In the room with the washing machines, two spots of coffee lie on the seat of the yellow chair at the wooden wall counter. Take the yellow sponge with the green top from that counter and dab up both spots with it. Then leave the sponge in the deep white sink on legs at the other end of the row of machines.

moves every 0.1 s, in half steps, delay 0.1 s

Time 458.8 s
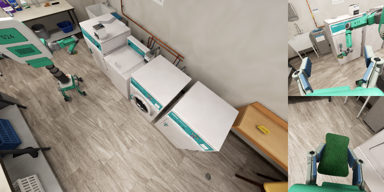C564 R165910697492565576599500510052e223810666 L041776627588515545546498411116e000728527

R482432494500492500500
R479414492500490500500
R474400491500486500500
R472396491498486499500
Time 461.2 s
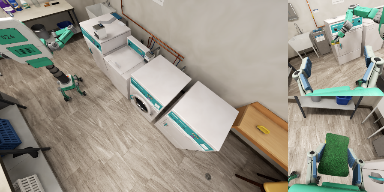C564 R141825690464567565588500548052e241762658 L041776628588515545546499411116e000728528

B512496498
B515495498
B518495497
B521494497
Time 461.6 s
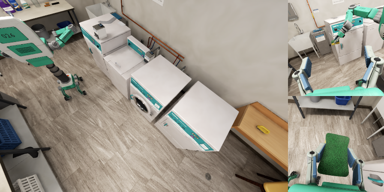C564 R141826696465567566588500547052e241762662 L040776634588515545545498411116e000728534

B525493496
B528492496
B531491495
B534490494
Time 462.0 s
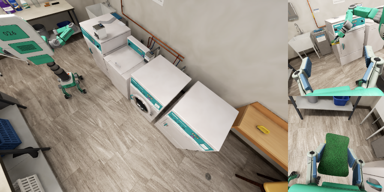C564 R141826707466567566589500546052e240762672 L039776646589515544544498410116e000728546

B537489494
B539488494
B542487494
B545486493
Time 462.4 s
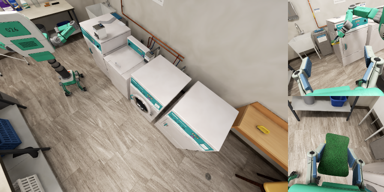C564 R141826724467567567589500545052e240762686 L039776665590515542543498410116e000728564

B548485492
B550484492
B553484492
B555484492
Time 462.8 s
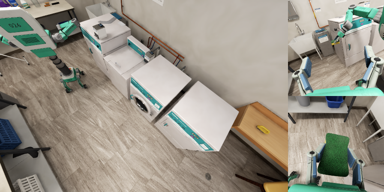C564 R142826745468567567590500543052e240762705 L038776689591515540541498409116e000728589

B557483491
R501498498 B559482491
B561481490
B563481490
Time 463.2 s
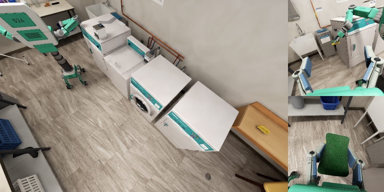C564 R144825770470567568592500540052e240762727 L038776717592515537538498408116e000728618

B565480490
B567480490
B567479489
B569479489
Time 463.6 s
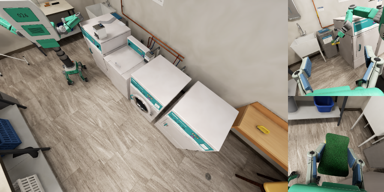C564 R146826799472567569593500537052e242762752 L039776749593515535535498406116e000728651

B571478489
B572478489
B572478489
B573478489
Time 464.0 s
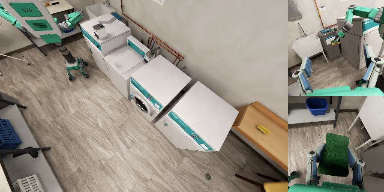C564 R150826830475567570594500534052e244762780 L042776783594515531532498405116e000728687

B573477488
B573477488
B574477488
B574478489
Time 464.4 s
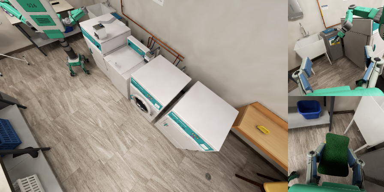C564 R156826862477567571595500531052e247762808 L046776819595515528529498404116e000728725

B574478489
B574477488
B573477488
B573477489
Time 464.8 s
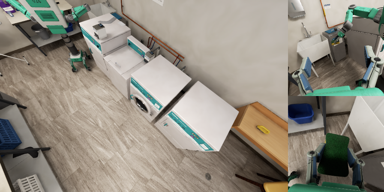C564 R162826894480567571596500527052e252762837 L050776855596515525525498403116e000728763

B573478489
B571478489
B570479489
B570479489
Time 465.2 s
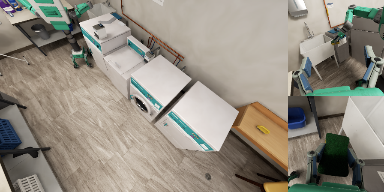C564 R169826925482567572597500524052e257762865 L056776890597515522522498402116e000728801

B568479489
B567479489
B565480490
B564481490
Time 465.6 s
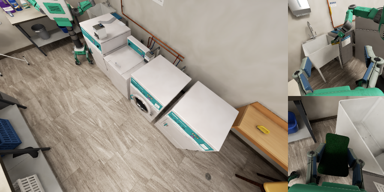C564 R177826954484567573598500521052e263762892 L063776922597515518519498402116e000728836

B562481490
B560482491
B558482491
B556483491
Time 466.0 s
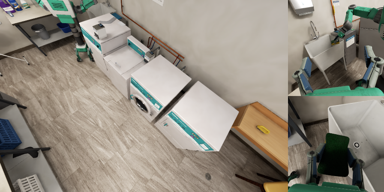C564 R185826980486567573598500518052e269762916 L070776952598515516516498401116e000728868

B553484492
B551485492
B549485492
B546486493
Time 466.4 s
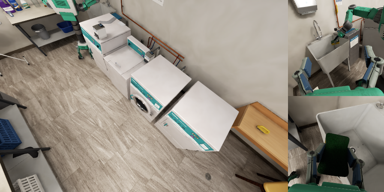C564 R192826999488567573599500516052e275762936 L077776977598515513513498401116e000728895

B542487493
B540488494
B538489494
B535489495
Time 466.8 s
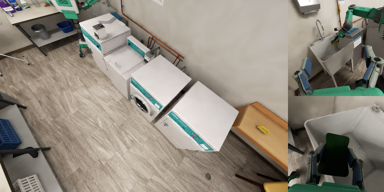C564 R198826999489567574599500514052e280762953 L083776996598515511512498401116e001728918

B532490495
B528491495
B525493496
B522494497
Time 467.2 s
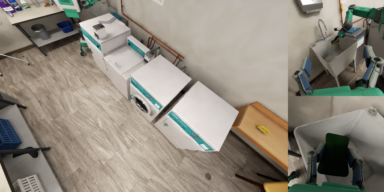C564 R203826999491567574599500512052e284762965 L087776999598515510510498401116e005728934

B519494497
B516495497
B512496498
B509497499
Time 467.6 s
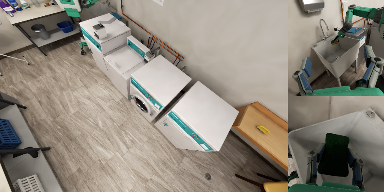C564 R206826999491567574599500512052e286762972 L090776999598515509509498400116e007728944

B506498499
hold
hold
hold
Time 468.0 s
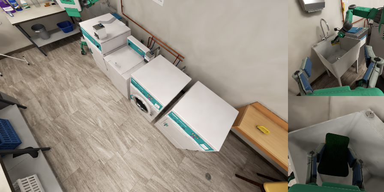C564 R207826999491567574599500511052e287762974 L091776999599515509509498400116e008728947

hold
hold
hold
hold
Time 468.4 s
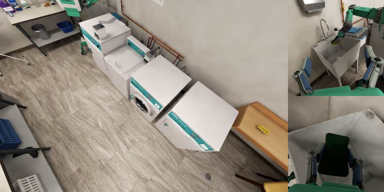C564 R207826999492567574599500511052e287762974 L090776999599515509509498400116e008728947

R513496512500502500500
R527496530500506500500
R545498551500510500500
R558502563497512500500
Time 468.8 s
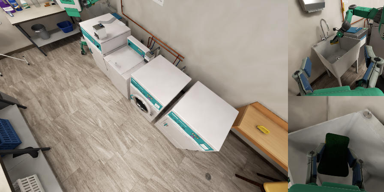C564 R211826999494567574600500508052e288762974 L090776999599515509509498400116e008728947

R563518569497512500500
R561540568498512499500
R549566554498512499500
R536586539500510500500
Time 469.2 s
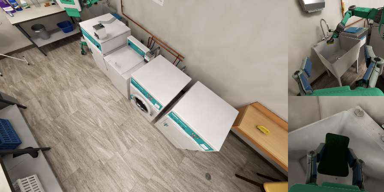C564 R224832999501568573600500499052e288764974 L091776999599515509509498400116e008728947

R525598526500506500500
R518602519500504500500
R513604512500504500500
R508606509500504500500
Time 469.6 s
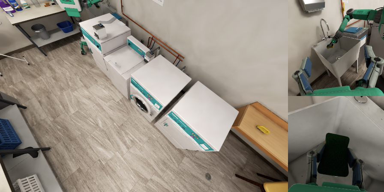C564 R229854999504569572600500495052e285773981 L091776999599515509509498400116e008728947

R505606506500504500500
R505604504
R505604504500504500500
R505604504
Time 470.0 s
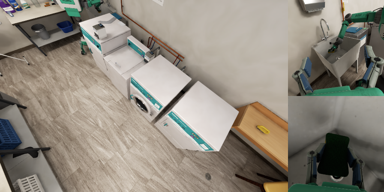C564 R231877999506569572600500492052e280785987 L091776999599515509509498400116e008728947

R505606504500502500500
R505606504500502500500
R505604504502504501500
R505600504
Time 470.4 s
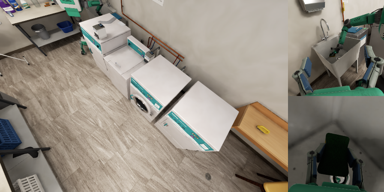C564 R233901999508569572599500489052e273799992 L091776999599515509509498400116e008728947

R503582502500502500500
R502564501
R500550500500502500500
R500544497
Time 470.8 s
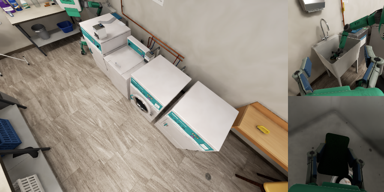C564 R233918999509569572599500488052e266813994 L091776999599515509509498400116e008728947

R500538497
R498532499
R500516500
hold
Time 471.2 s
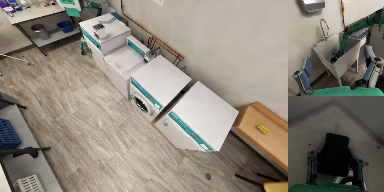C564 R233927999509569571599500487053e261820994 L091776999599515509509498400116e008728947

hold
hold
R501496498500500500530
hold
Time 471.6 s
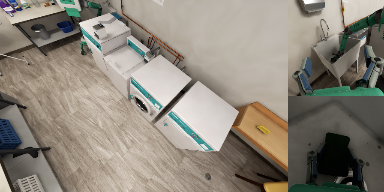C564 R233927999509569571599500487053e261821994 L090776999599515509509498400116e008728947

hold
hold
hold
hold
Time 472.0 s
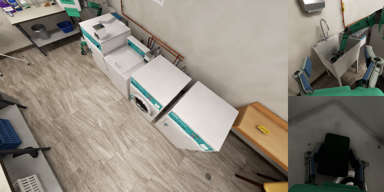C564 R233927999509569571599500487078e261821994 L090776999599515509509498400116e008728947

R500494497500500500533
R500478497
R500458500
R500432500
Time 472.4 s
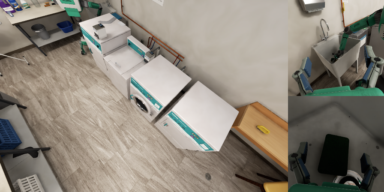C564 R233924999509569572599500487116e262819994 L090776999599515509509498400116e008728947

R501412498
R500398497
R498392496
R496390495
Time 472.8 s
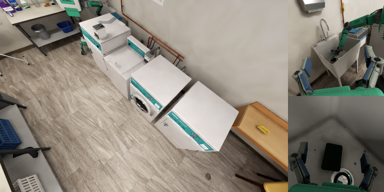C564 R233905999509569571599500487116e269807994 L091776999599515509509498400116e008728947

R496392492500498500500
R494392491
R493392490500498500500
R491392488500498500500
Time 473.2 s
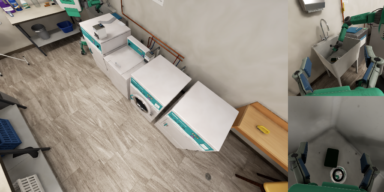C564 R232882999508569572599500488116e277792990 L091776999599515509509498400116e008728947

R490392487500498500500
R490392487500498500500
R491392488500498500500
R490390487500498500500
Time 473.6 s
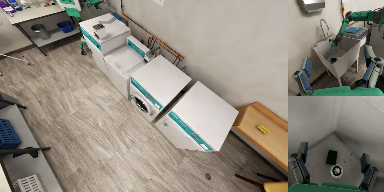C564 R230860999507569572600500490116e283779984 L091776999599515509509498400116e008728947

R490392487500498500500
R491398488500498500500
R493408490500498500500
R493428492
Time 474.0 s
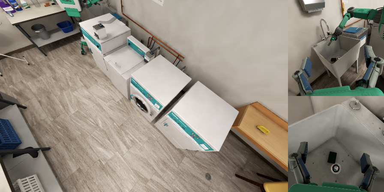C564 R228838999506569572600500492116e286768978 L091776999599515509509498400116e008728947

R495450494
R497474498
R498490499
hold
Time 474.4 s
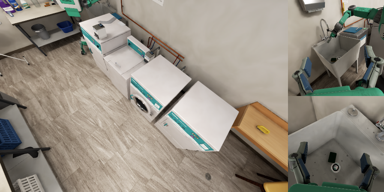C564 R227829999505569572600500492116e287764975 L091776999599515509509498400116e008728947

hold
hold
hold
hold
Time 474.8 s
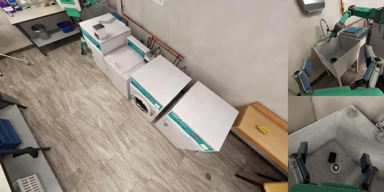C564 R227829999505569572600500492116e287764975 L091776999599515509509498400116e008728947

hold
hold
hold
hold
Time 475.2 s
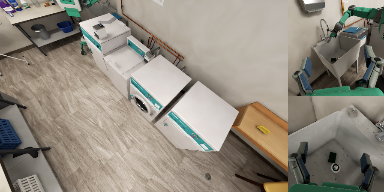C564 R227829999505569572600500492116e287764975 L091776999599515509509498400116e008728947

hold
hold
hold
hold
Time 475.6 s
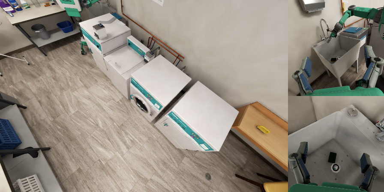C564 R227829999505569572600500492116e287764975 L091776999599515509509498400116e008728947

hold
hold
hold
hold
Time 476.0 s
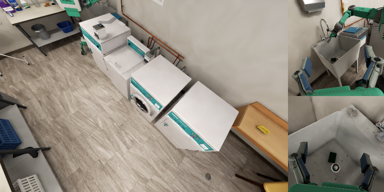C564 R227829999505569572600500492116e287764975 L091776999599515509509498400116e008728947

done
